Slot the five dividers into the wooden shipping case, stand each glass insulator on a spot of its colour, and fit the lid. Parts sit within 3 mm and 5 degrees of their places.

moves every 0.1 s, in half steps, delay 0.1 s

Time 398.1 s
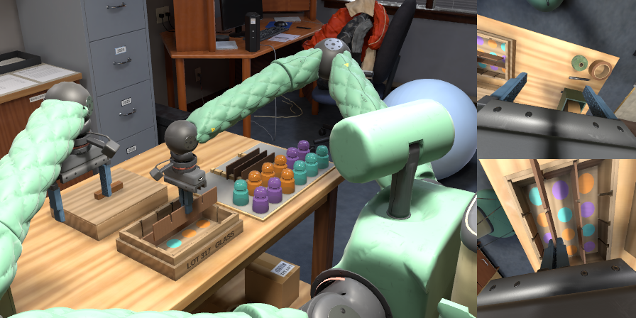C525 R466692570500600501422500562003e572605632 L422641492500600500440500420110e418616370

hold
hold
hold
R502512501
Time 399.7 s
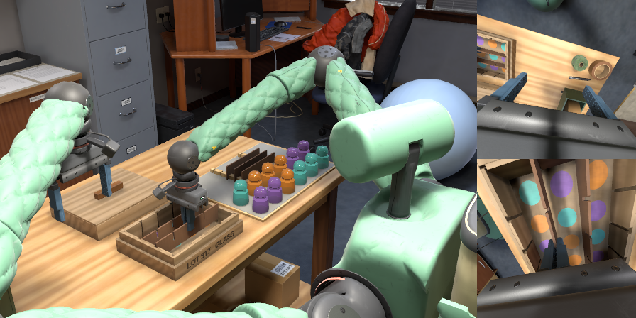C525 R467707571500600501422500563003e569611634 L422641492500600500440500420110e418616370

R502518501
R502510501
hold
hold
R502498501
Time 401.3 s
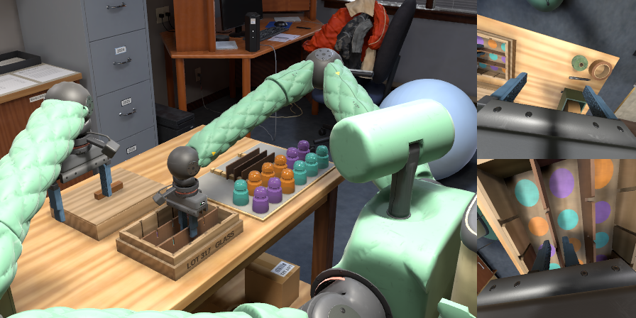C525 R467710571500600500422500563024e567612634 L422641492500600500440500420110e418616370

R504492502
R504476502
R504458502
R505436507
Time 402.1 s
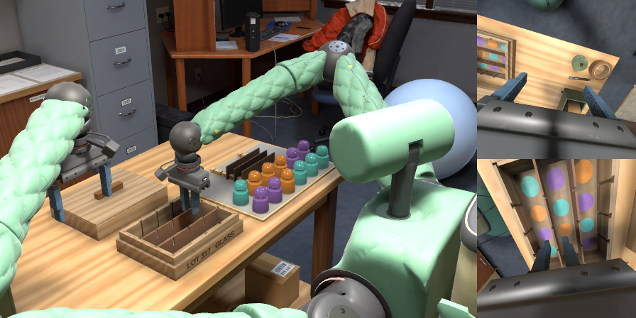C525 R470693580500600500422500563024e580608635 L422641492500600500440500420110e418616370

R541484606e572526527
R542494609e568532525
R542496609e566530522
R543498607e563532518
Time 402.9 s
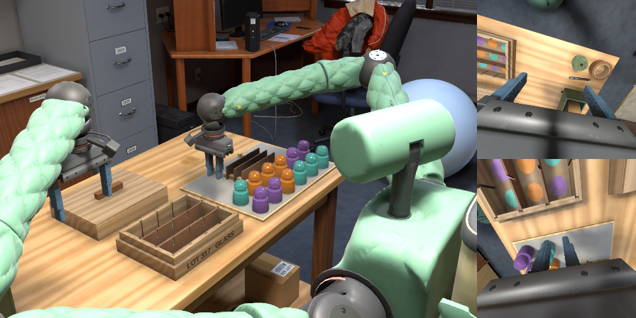C525 R486691624500600500422500562024e611619643 L422641493500600500440500420110e418616370

R542498609e541526508
R541496606e537526506
R542496609e531526505
R542496609e525524504
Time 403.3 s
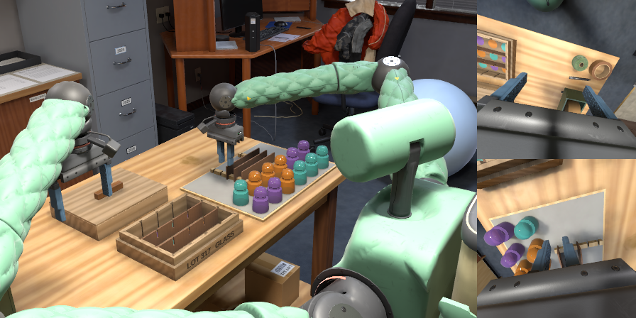C525 R495691647500600500422500562024e621624644 L422641493500600500440500420110e418616370

R541496606e520520504
R542498609e516518504
R540500603e507516504
R534504589e503516504
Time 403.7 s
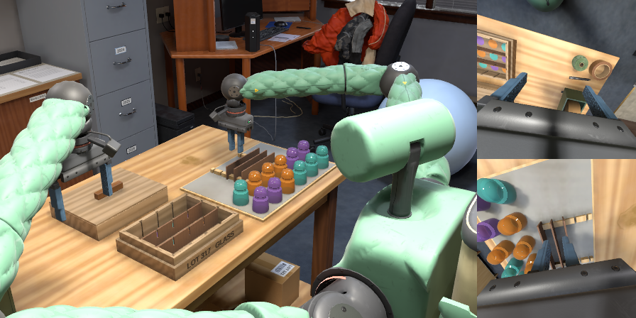C525 R503691669500600500422500563024e628628645 L422641493500600500440500420110e418616370

R528506574e495514504
R519508549e491510504
R512510529e489506503
R506504510
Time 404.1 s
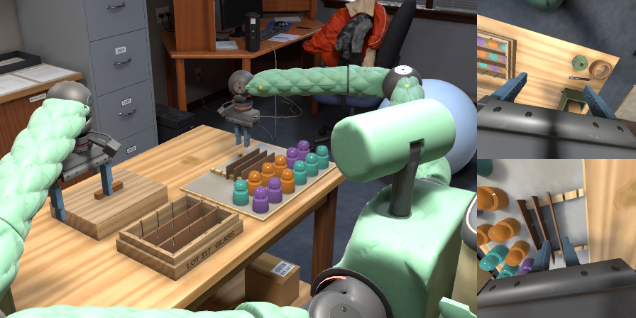C525 R507693680500600500422500563024e629630645 L422641493500600500440500420110e418616370

R502498501
hold
hold
hold
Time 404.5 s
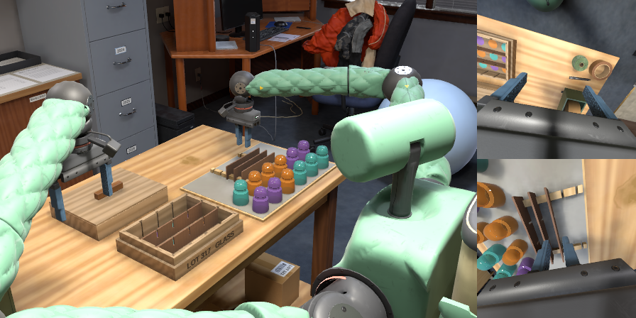C525 R507694681500600500422500563024e629630645 L422641493500600500440500420110e418616370

hold
R498496495
R499494493
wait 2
R499496497
hold
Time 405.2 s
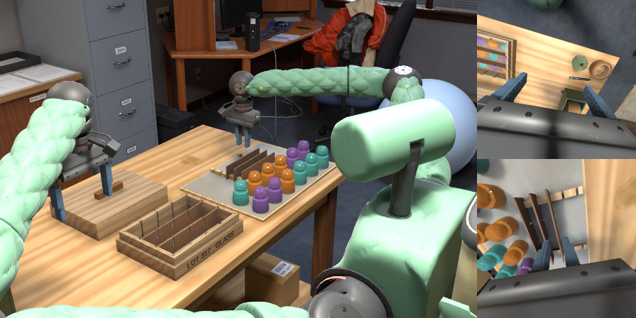C525 R507694681500600500422500563024e629630645 L422641493500600500440500420110e418616370

R499502497
R501514498
R501530498
R501544498
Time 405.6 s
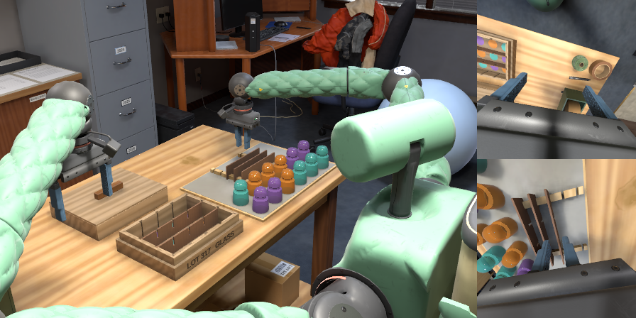C525 R507697681500600500422500563024e629632645 L422641493500600500440500420110e418616370

R502550496
R502550496
R502542496
R499526497e485526508
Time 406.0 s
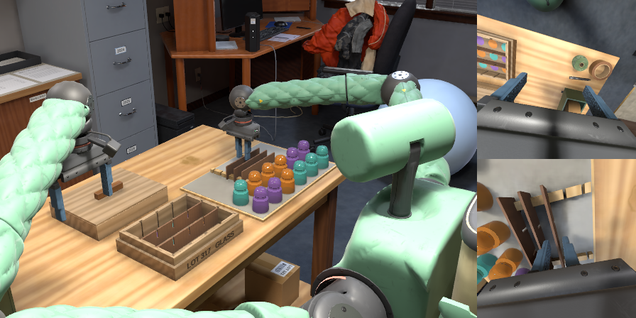C525 R507708681500600500422500563024e629635646 L422641493500600500440500420110e418616370

R499514497500500500476e487524507
R501506498
R501500498
hold
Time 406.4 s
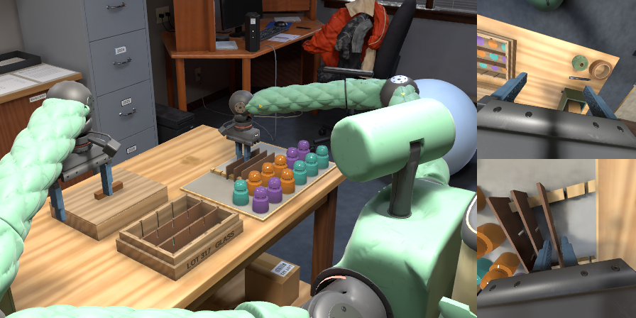C525 R507710681500600500422500562004e629638647 L422641493500600500440500420110e418616370

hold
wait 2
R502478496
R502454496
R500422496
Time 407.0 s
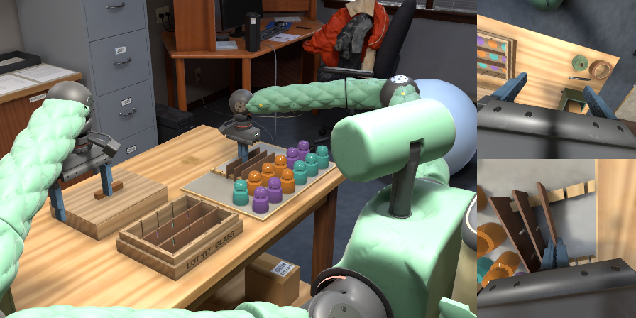C525 R507708681500600500422500563003e629638647 L422641493500600500440500420110e418616370

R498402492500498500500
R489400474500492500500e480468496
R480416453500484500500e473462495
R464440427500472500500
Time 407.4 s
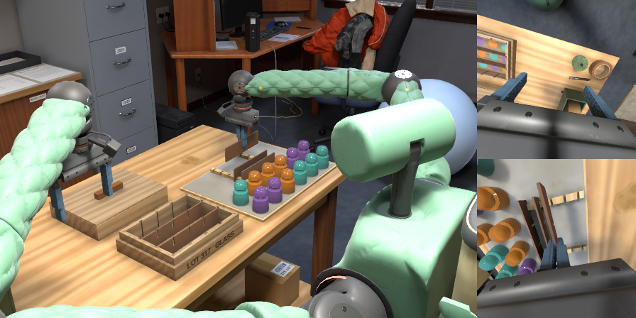C525 R505689676500600500419500558004e629632646 L423641493500600500440500420110e418616370

R456462408500466500500
R453482398500462500500
R451492392500460500500e447482501
R451496392500460500500e444480499
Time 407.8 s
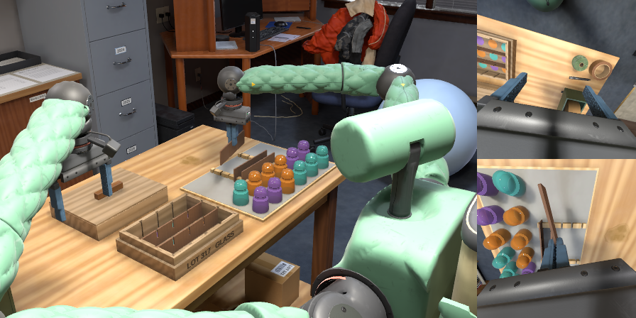C525 R496684657500600500406500535003e622628645 L422641493500600500440500420110e418616370

R451494392500460500500e439482499
R452496395500460500500e435486499
R450498394498460499500e430484499
R452498395498460499500e428486498
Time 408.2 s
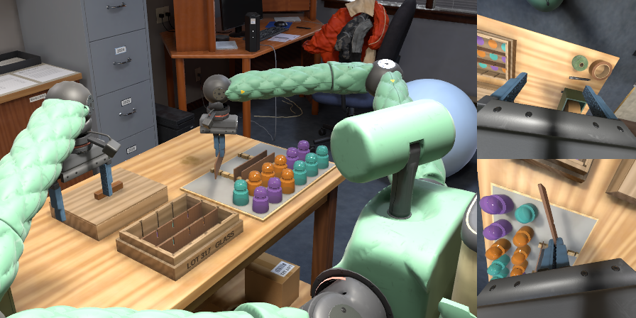C525 R485684635500600501400500507003e612624645 L422641493500600500440500420110e418616370

R452496395499460502500e426486494
R452498395499460502500e422486492
R454496396500460500500e419488491
R452496395500460500500e414488488
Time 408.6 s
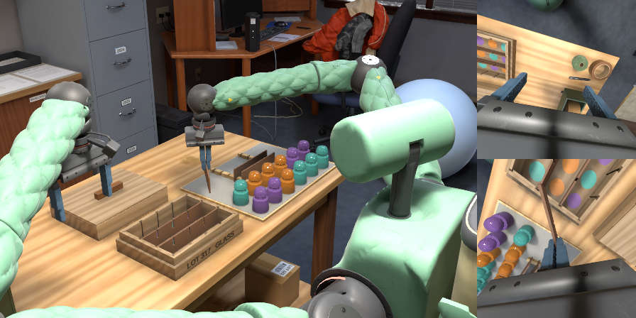C525 R476684617500600500402500482003e602621644 L422641493500600500440500420110e418616370

R453498398500462500500e413490485
R451498397497462501500e407492482
R453498398498462499500e410492481
R454498396500460500500e406494477
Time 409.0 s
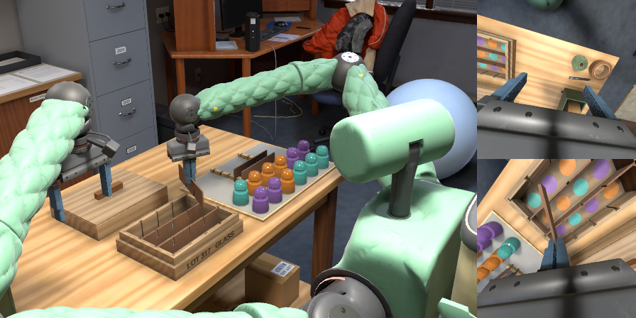C525 R465684593501600500412501453003e581617640 L422641492500600500440500420110e418616370

R454496396499460502500e408496473
R455502397499460502500e407500471
R456506404499462502500e408504469
R465520418500468500500
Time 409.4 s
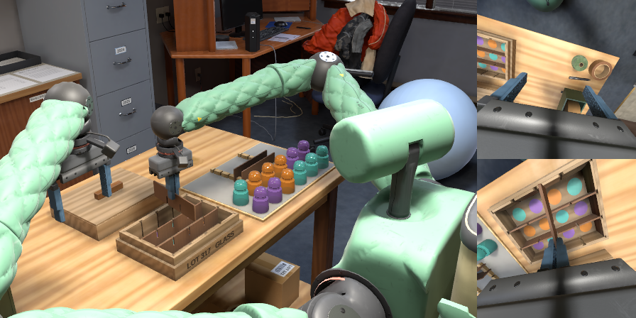C525 R455685572500600500429500430003e564615634 L422641492500600500440500420110e418616370

R473528440500478500500
R487532466499486502500
R496526486
R504514497
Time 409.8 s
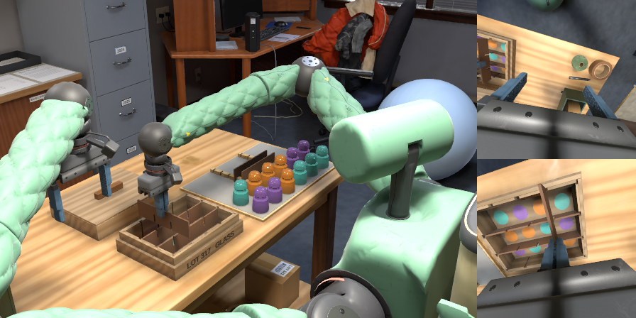C525 R450692563500600500438500422003e556618632 L422641492500600500440500420110e418616371

hold
hold
hold
hold
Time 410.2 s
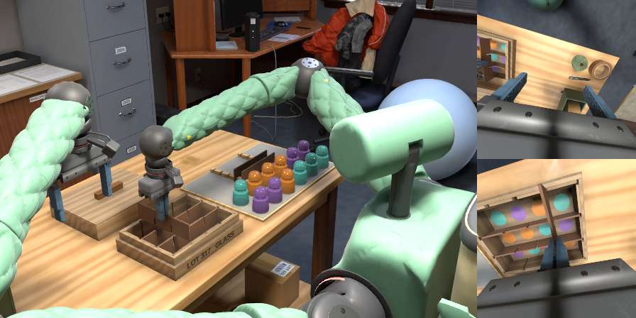C525 R451692563500600500437500422003e555618632 L422641492500600500440500420110e418616370

hold
R504498502
R504498505
hold
hold
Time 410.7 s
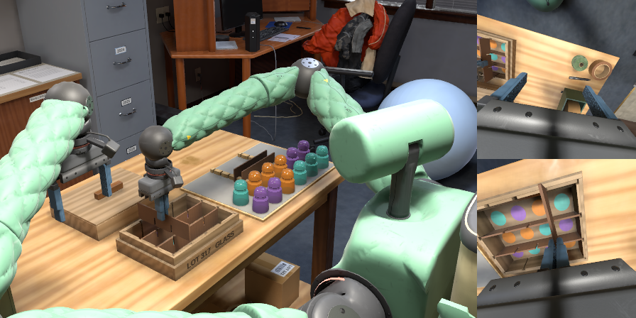C525 R451692563500600500437500422003e556619632 L422641492500600500440500420110e418616370

hold
R494498508
R485498515
R481498519e482506495
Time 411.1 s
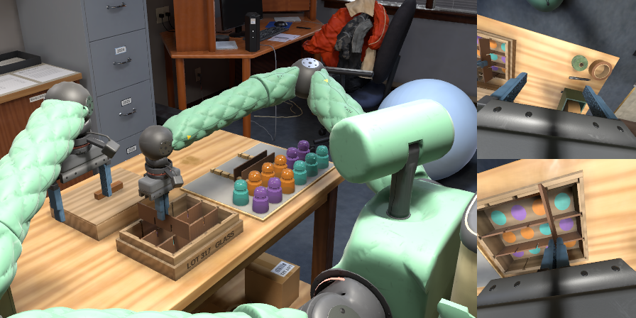C525 R450692564500600500437500422003e556619632 L422641492500600500440500420110e418616370

R478498520502500501500
R486502513
R494506506
R501504503
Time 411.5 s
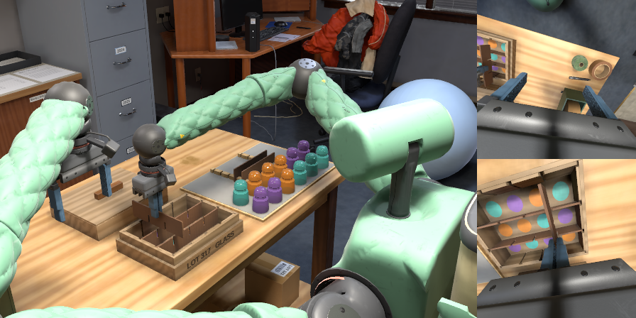C525 R446693567500600501437501422003e554619631 L422641492500600500440500420110e418616370

hold
hold
hold
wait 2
R503502499
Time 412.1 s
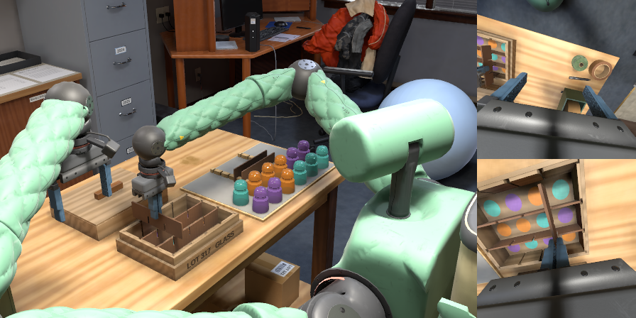C525 R446694568500600501437500422003e554619631 L422641492500600500440500420110e418616370

R503506499
R504510500
R504510502
R504512502
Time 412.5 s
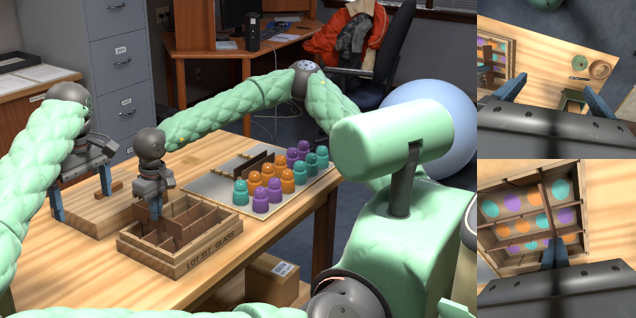C525 R446695567499600501438500422003e554620632 L422641492500600500440500420110e418616370

R502514501
R501516503
R501516503
R502516501
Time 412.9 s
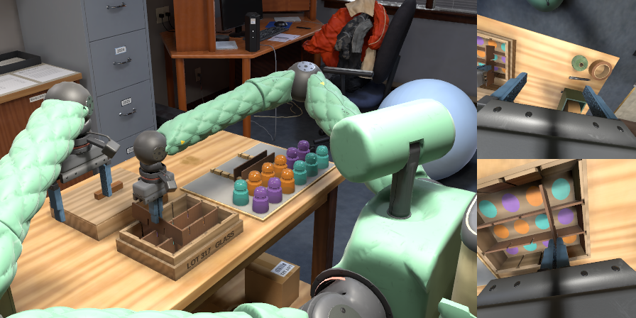C525 R446698568499600501437500422003e553622632 L422641492500600500440500420110e418616370

R504516502
R504516502
R501516503
R502498501
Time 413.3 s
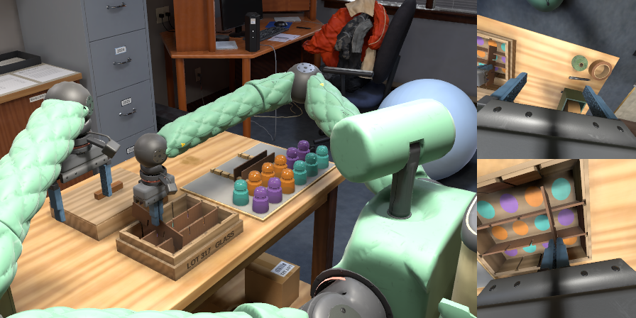C525 R446699567499600501437500422003e553622632 L422641492500600500440500420110e418616370

R502498501500500500500
hold
hold
hold
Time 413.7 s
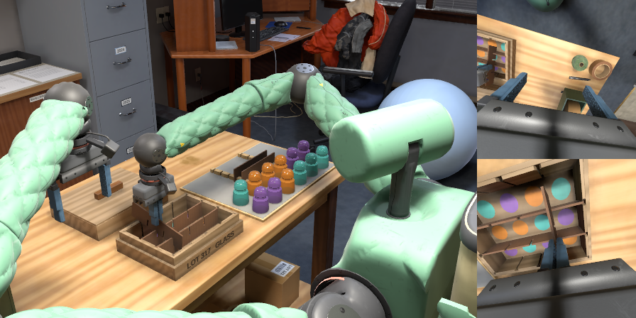C525 R446699567499600501437500422003e553622632 L422641492500600500440500420110e418616370

hold
R505490498494500494500
R509482496489500487500
R510474494484500483500
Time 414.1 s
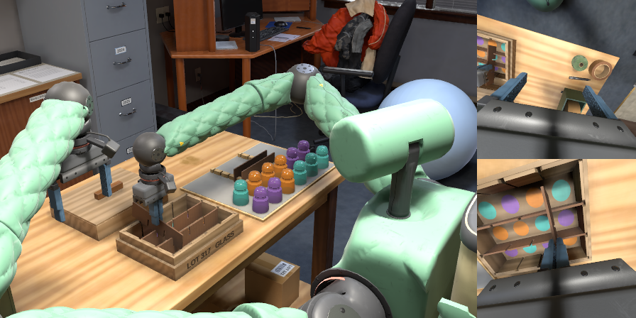C525 R446698567502600498437500422003e553623632 L422641492500600500440500420110e418616370

R514472491484500480500
R517476489484500483500
R521482486489500487500
R521488486495500493500
